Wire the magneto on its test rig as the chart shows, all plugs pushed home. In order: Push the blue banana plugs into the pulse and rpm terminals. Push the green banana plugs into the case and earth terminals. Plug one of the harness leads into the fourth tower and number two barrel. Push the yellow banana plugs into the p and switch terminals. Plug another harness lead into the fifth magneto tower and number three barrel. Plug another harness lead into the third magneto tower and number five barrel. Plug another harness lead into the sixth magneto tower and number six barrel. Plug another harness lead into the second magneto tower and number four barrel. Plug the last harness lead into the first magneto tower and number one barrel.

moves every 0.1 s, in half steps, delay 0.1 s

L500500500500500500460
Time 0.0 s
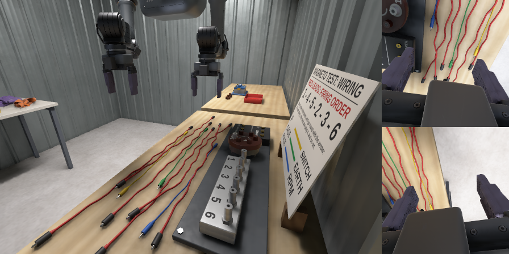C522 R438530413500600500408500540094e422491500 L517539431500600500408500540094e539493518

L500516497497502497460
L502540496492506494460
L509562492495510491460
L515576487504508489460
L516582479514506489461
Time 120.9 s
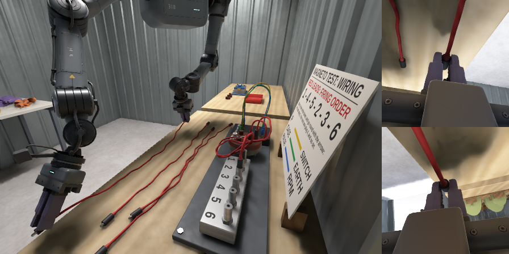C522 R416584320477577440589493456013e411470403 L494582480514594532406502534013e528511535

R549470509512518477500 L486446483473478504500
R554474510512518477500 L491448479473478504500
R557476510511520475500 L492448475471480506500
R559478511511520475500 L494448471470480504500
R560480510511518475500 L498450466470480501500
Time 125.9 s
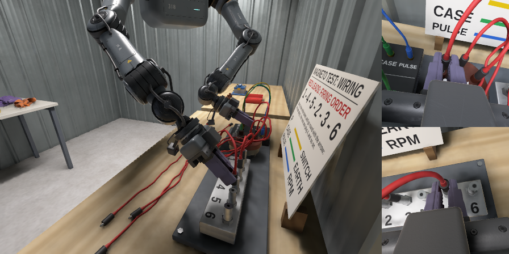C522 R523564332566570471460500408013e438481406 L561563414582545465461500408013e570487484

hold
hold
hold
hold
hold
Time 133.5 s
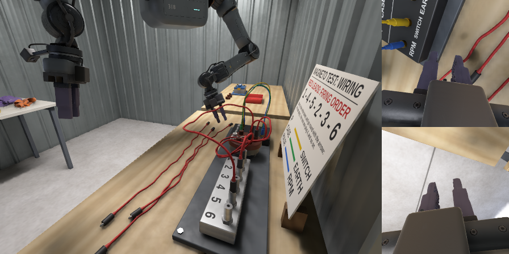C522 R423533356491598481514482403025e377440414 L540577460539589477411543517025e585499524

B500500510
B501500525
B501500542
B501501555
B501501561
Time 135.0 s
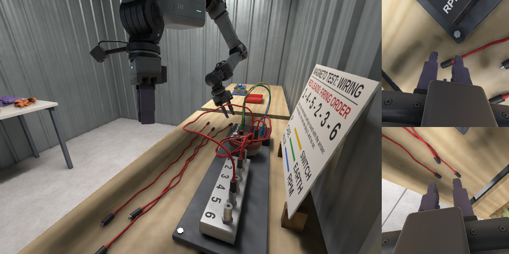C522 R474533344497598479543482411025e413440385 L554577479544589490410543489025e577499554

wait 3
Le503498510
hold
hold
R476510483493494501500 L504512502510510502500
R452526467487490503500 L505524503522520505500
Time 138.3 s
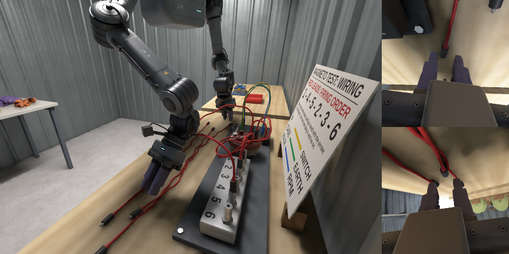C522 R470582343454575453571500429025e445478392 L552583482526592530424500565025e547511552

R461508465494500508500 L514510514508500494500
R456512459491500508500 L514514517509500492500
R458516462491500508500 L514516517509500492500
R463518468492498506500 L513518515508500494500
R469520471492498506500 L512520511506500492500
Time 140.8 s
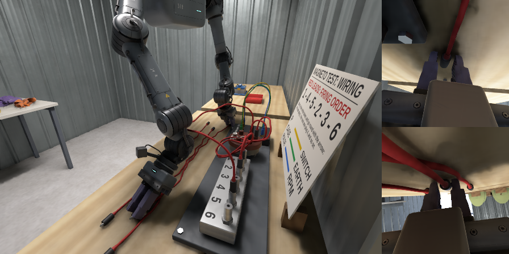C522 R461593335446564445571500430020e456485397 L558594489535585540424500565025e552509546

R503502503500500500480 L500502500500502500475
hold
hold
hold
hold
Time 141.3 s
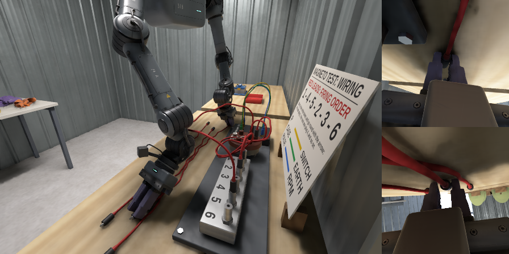C522 R462593335445563445571500430020e456485397 L558594488535585540425500566013e552509546

hold
hold
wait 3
R498502501502500499500 Le505500509
hold
hold
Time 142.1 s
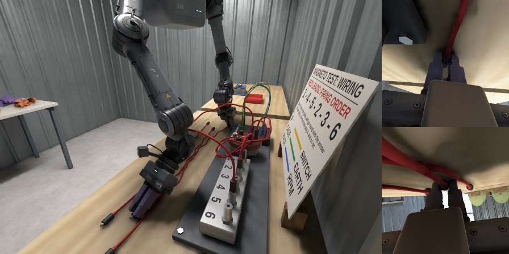C522 R462593335446564445571500430013e456485397 L558594488535585540425500566013e552509547

R498498501 L500498503
R498490501e495490491 L500490503
R500478500 L500478500
R500470497 L500470497
R497474497501500492500 L483466504494498502500e506498526
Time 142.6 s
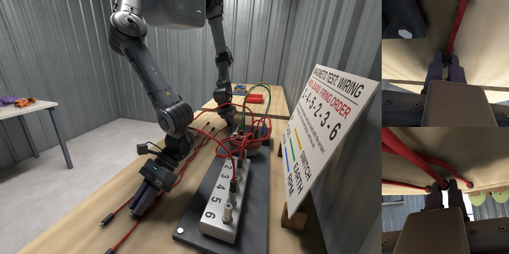C522 R462590335446564445571500430013e454483395 L558591489535585540425500566013e553509549

R497482497504498476500 L456466510485496507500
R497488497506498466500 L431466505476494512500
R501488492506498464500 L417464490469492513500
R506486485505500462500 L416464476468492511500
R506486482505502462500 L418470464466490509500
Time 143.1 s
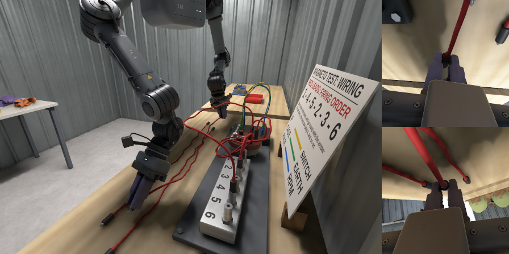C522 R462585334463576447571487430013e438474390 L544581489527593525422506562013e552509560

R506486479505502465500 L426474454466488509500
R508486478505504465500 L431478451466490509500
R512486477505506462500 L437480446465488508500
R514486476504506463500 L442482439464488506500
R515486474505508465500 L447482435465488508500
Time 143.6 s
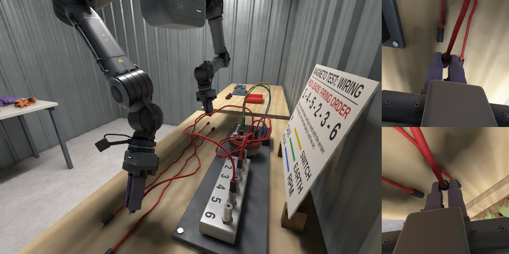C522 R464581329490587452559467427013e425464388 L524574476518598496415517550013e553509559

R517484476505510465500 L453482433467486507500
R519484476505510465500 L459484428465486505500
R524482475506512466500 L465486423465486505500
R528484477509514467500 L472486419467484507500
R529482476509514467500 L479486414468484505500e491494442
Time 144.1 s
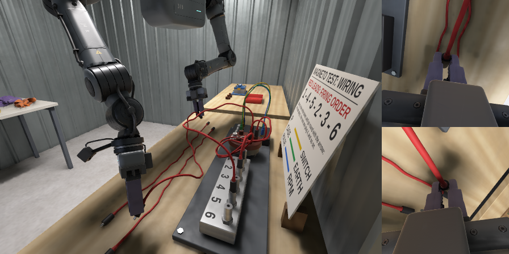C522 R470577322515589456538454420013e420461388 L511569457515593466408526531013e559507545

R535482479507514468500 L489486408468482505500
R540480480509514470500 L499488405468482505500
R547480482513514469500 L514490403469482507500
R554478484514514470500 L525490402469480507500
R562478488516516472500 L538492404471478509500
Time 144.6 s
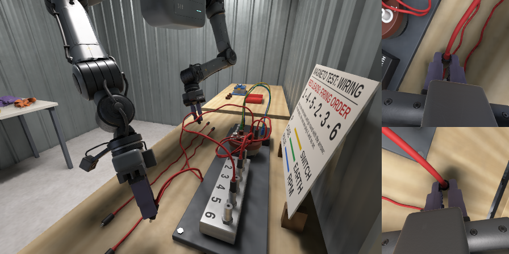C522 R480572316536585461512454412013e421462389 L509566431518580443404526506013e554506530

R570478491520514474500 L553492407470478511500
R580480499524512475500 L568494416470478511500e492494475
R585482505525510477500 L579496430472478510500e499492477
R585484513528508480500 L589496448475478510500e505494491
R582490521532506482500 L596496465475478513500e513498503
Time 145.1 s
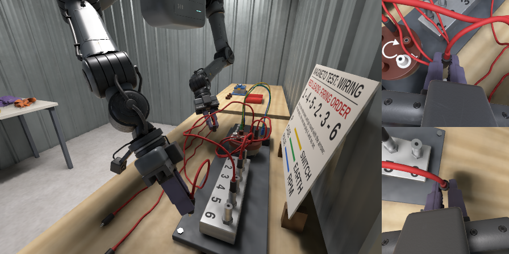C522 R498566314551581470492470405013e431467387 L522564408524565428403516482013e549504522

R572496524531502485500 L588498482479480512500
R558502527528500487500 L570498497485486510500
R535504520519500492500 L541498505491492505500
R513502510507500496500 L517500504
hold
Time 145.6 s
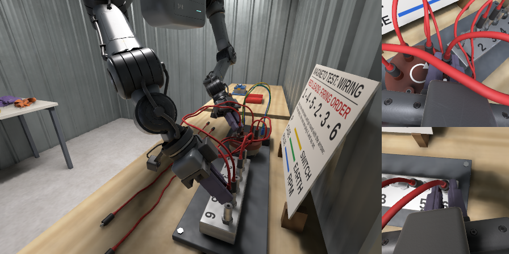C522 R517565320562578489486498401013e448470386 L545563401531554422407501464013e553504524

hold
hold
hold
hold
R500500500
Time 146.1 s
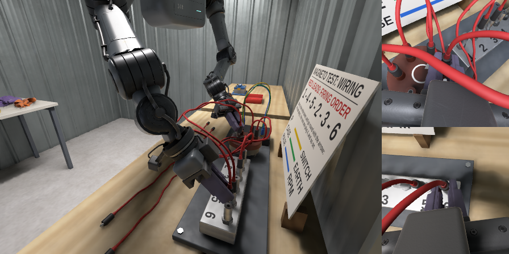C522 R518565320563577491486500401013e448470386 L545563402532553421407501463013e553504524

hold
hold
hold
hold
hold
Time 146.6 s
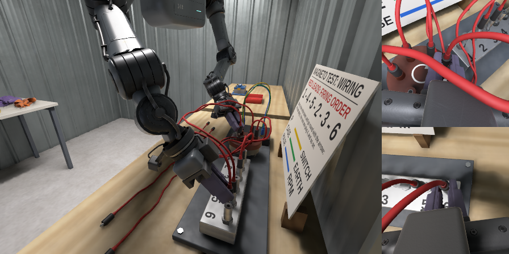C522 R518565320563577490486500401013e448470386 L545563402532553421407501463013e553504524

hold
hold
hold
hold
hold
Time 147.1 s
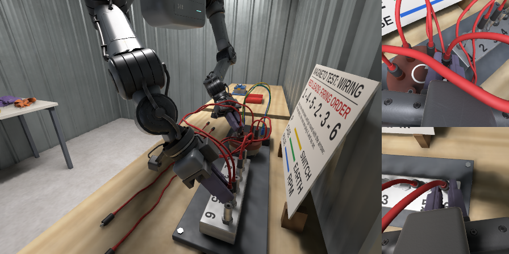C522 R518565320563577490486500401013e448470386 L545563402531553421407501463013e553504524

R500506500 L497506500498500501500
R498512501 L497512500
R498514501 L498514501
R500514500 L500512500501500502500
R500512500 L500512500
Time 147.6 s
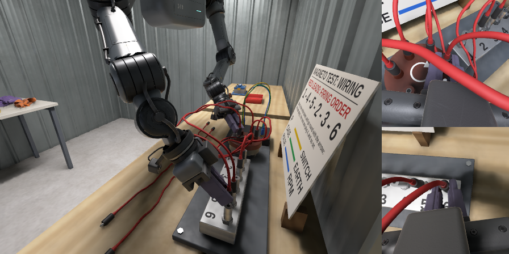C522 R518567321563577491486500401013e450471386 L545565402531553421407500463013e552504524

R498512504501500502500 L501512502
R498514507 L501514504503500500500
R496518508501500504500 L501518504
R495522512 L501520507504500502500
R491526515 L502524509
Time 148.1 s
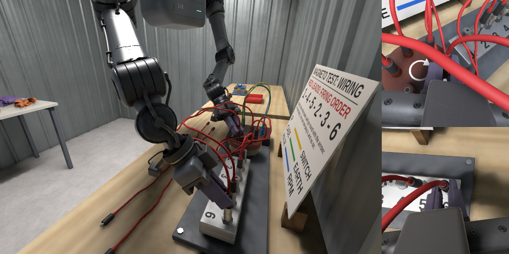C522 R518569321563577490486499401013e452472387 L545567402531553421407499463013e551504524

R491530518502500506500 L503528510506500501500
R490532519 L502524512
R488528520 L503526513507498502500
hold
hold
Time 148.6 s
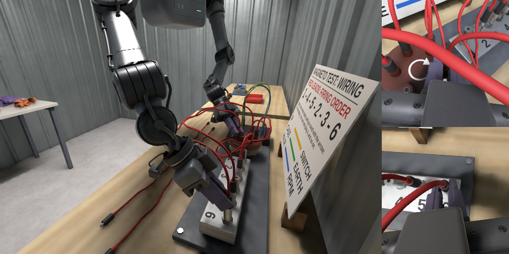C522 R518570321563577490485499401013e451473387 L545569402531553421407499463013e550505524

hold
R496514511503500503500 L501514507504500502500
R500504503500500500510 L501504502501500502510
R500502500500500500509 L500502500500500500509
hold
hold
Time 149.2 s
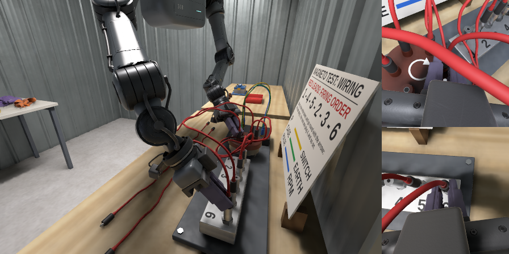C522 R518570321563577489485499401013e452473387 L545569402531553421407499463018e550505523

L500498500
R496492501 L496492508
R487480503 L494484518e517502517
R477468503 L489476527
R473462502498498501503 L485468533
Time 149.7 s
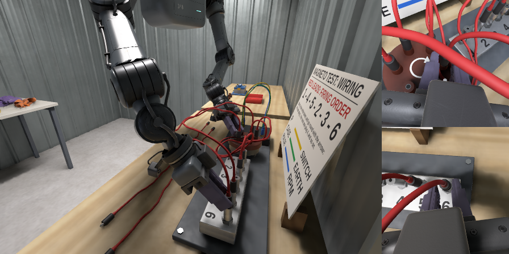C522 R517568321563577489485499401022e448472387 L544567404531553421407499463022e552505525

R461474491492494509500 L485464538
R449492479486490517500 L486462540
R443498475484486521500 L489460540
R437500474483486524500 L489460543502500499503
R434502474483486524500 L482466551508506494500e527496530
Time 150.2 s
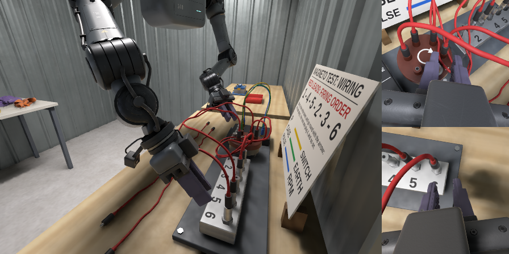C522 R505563318555583486493488401025e437466385 L541556414531553421407499463022e557506535

R434502476484484521500 L471474560513514487500e531494529
R438502478485482523500 L467474574514518486500e531494534
R439504480485482523500 L462472586518520488500e532492539
R446504482485482523500 L464474592521520488500e529490536
R449504485486482524500 L464480592524522491500e525492531
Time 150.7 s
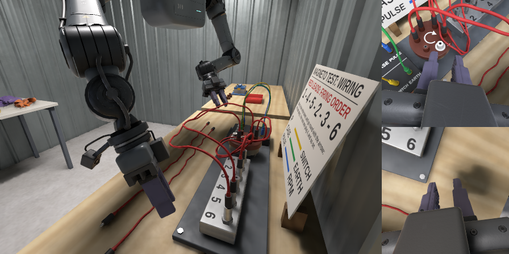C522 R487563311539590481513474404025e434461383 L533548433526560424404512476025e565505545

R451506488488482523500 L464488589528522493500e520492525
R457508492488482523500 L469496582529520494500e516494516
R460508492488482523500 L473506571530520496500
R463508496488482523500 L477514557530518496500
R466510500488482523500 L483522545532516497500
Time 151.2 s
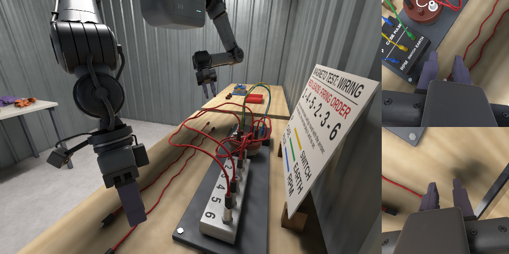C522 R475565308523594475534468411025e432458383 L524545455517575436402521498025e571503552

R467512501491482523500 L484530537533516499500
R470514504491482523500 L489536530533516499500
R474514506489482525500e500494497 L491540523534514500500
R475514508490482526500 L493544516536514499500
R481514508492482525500 L498548510534512498500
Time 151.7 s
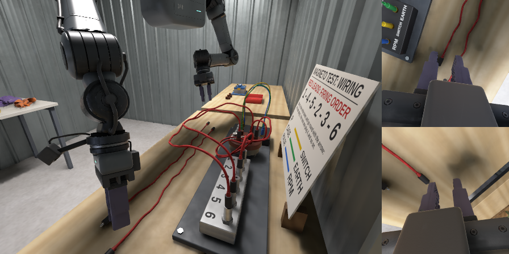C522 R465568309505594467558470424025e431457383 L520553467509592463404519522025e562506559

R483518511492482525500 L502552506533510499500
R483520514492482525500 L504554502536510499500
R486524517493484526500 L506556498536510499500
R491524515492484528500 L512556493534508498500
R494528518492484528500 L518556493535506495500
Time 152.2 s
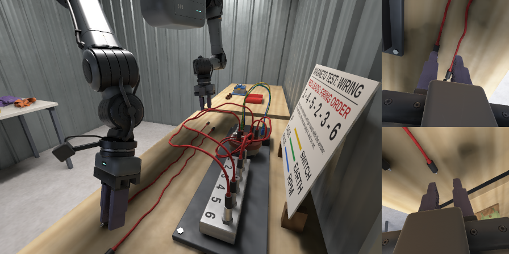C522 R460574312489591460576482438025e433459383 L520568468508600495408510538025e544511554

R495530519493486526500 L521554491535506495500
R498530517493486526500 L524548491533506496500
R501530514493488524500 L523538494527504496500
R502520512496494514500 L516522497516502497500
hold
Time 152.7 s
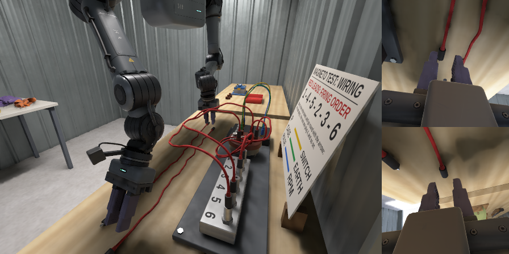C522 R459581317473583451587498450025e441466384 L526582466513596526410500544025e537510537

hold
R499500498500500500500
R500502497498500501500 L500502503502500499500
R492506484493500504500 L506506513508500494500
R483514470488500507500 L512514524514502491500
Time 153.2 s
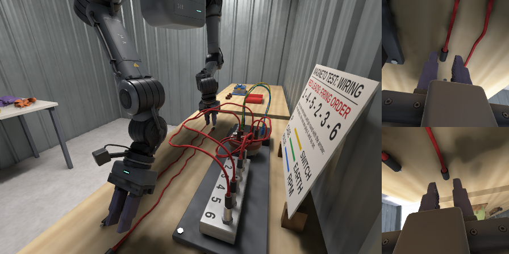C522 R459582317471581450587500450025e442467385 L527583466514595528410500545025e537510536

R481524467486500509500 L514524527515502493500
R484530471486498509500 L512528524513500494500
R487530477489498506500 L508530519511500494500
R492530484493500504500 L505530512506502495500
R495526491 L502526506
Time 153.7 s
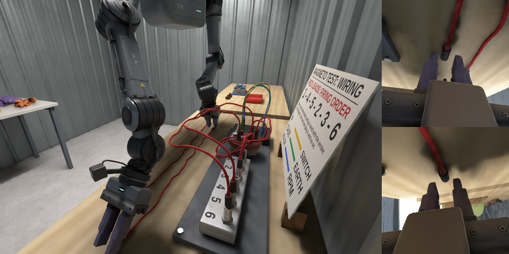C522 R455588310466574441587501451025e453477390 L530589472520590539411500545025e537509533

R500520500 L503520503
R498510501
L499502498
hold
R498502501500500500475 L499502498500500500475
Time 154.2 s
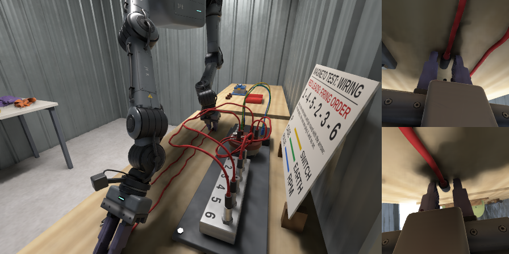C522 R454593308466572440587500451025e462485397 L530594474522589540411501546025e535509531

hold
hold
hold
hold
hold
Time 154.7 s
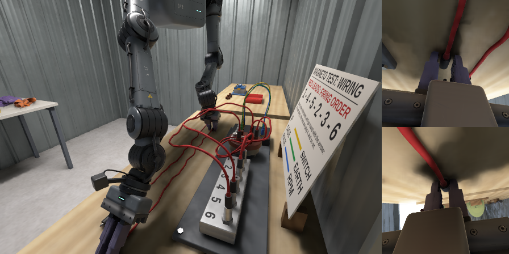C522 R454593308466572439587500451014e462485397 L530594474521589541411500546016e535509531

hold
hold
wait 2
R499494498 L500494500
R499486498 L500486500
R499474498 L500476500
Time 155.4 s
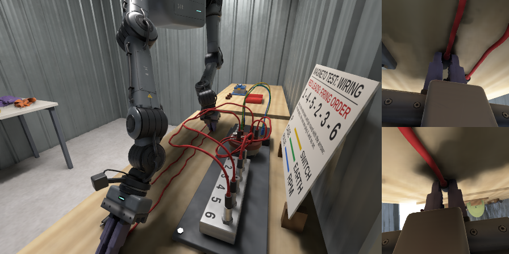C522 R454593308466572440587500451013e460484396 L530593473522589540411501546013e535509531

R500466500 L499468498498498501500
R502454493505502493500 L485466494487492503500
R504442486510504484500 L471468490474488506500
R510424484513506479500 L466468490467488507500
R518414488518508475500e442420467 L468466490467488507500
